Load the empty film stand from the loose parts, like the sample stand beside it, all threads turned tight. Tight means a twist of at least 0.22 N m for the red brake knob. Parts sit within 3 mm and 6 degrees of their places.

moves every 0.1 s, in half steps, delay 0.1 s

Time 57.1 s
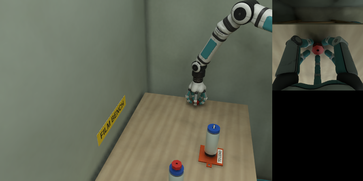C531 R584714566500600500529500404049t500467646i531490646m519526646r481525646l468490646e620566522

R502502499t500501500i500500501m500499500r500500501l500500501
Rt500501500i499500500m499498500r501498500l501500500
Rt500503499i495502498m497495498r503495498l505501498
Rt500501500i499500500m499499500r501498500l502501500
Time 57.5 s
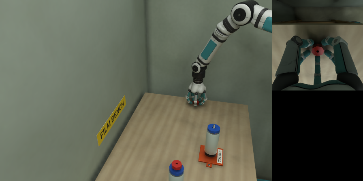C531 R584714566500600500529500404043t500469646i529491646m517523646r483523646l471490646e620567522

Rt500504501i496501501m498497501r503497501l504501501
Rt500507501i495502502m497496502r503496502l505502502
Rt500510501i491503501m495493501r506493501l509503501
Rt500505500i490503500m497496500r504495500l507502500
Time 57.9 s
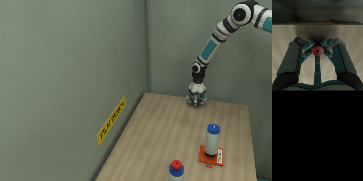C531 R584714566500600500529500404033t500476647i525492647m514520647r486519648l476492647e620566522

Rt500501499i497501499m498498499r502497498l502501499
Rt500505496i492503495m495493495r506492494l507502495
Rt500510495i487505492m491488493r510487492l513504493
Rt500512495i483506491m490486492r512485491l516505492
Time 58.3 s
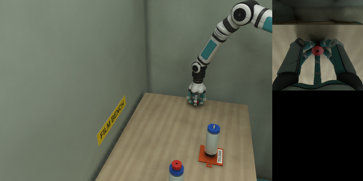C531 R584714566500600500529500404031t500476646i524492647m514519647r486518647l477493646e620567522

Rm490487492r511486491
Rt500511495
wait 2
R501482496
R500466492500498500500
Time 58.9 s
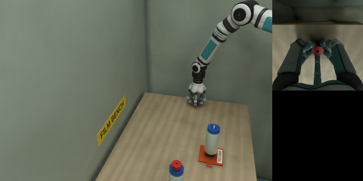C531 R584714566500600500529500404030t500477647i524492647m514518647r486518647l478493646e620565522

R499452468502494501500
R498446441505490504500
R496444420507486506500
R497444410507482506500
